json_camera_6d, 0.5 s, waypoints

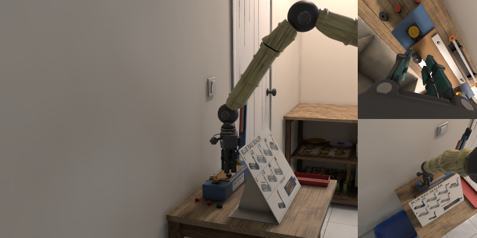R 212 204 1862, 3 98 19, -15 -18 97, 34. Base. Camera 691, -3 -98 -19
{"arm": {"position": [0.212, 0.204, 1.862], "rotation": [-0.988, 0.063, -0.144, -0.153, -0.183, 0.971], "gripper": 0.034}, "base": [0.000, 0.000, 0.000]}

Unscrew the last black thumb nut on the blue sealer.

{"arm": {"position": [0.213, 0.226, 1.866], "rotation": [-0.987, 0.064, -0.147, -0.156, -0.184, 0.970], "gripper": 0.034}, "base": [0.000, 0.000, 0.000]}
